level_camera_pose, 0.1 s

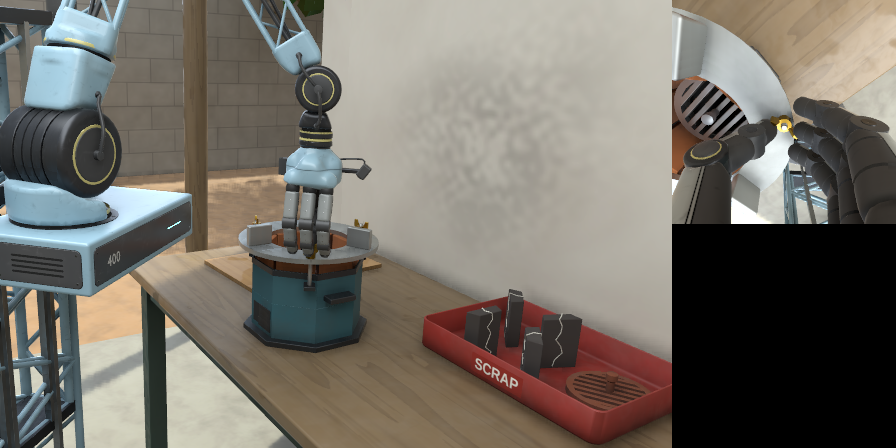R -30 351 1182, -1 100 -3, -15 -4 -99, 18, tips 0 -20 175, 30 19 177, 0 21 178, -30 17 177. Base. Camera 576, 1 26 97, 100 -5 0
R492588545499600497485496401018t500500500i500500500m500500500r500500500 B500500500

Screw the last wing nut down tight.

R492588545498600496444496417016t500501500i500501501m500499500r500501500
